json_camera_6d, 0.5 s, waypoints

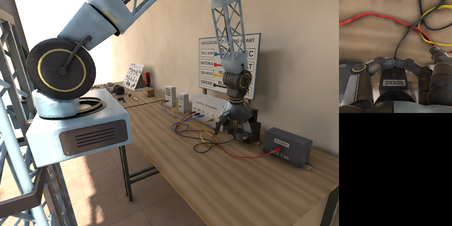R 306 109 871, 15 88 45, -55 -31 78, 0, tips 0 -13 158, 30 95 176, 0 7 161, -30 95 176. Camera 451, -5 -94 -34
{"arm": {"position": [0.306, 0.109, 0.871], "rotation": [-0.824, 0.361, -0.437, -0.547, -0.306, 0.779], "gripper": 0.000, "thumb": [0.000, -0.013, 0.158], "index": [0.030, 0.095, 0.176], "middle": [0.000, 0.007, 0.161], "ring": [-0.030, 0.095, 0.176]}}

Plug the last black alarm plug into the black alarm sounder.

{"arm": {"position": [0.313, 0.092, 0.872], "rotation": [-0.809, 0.373, -0.455, -0.569, -0.299, 0.766], "gripper": 0.000, "thumb": [0.000, 0.003, 0.148], "index": [0.030, 0.095, 0.176], "middle": [0.000, -0.018, 0.143], "ring": [-0.030, 0.095, 0.176]}}
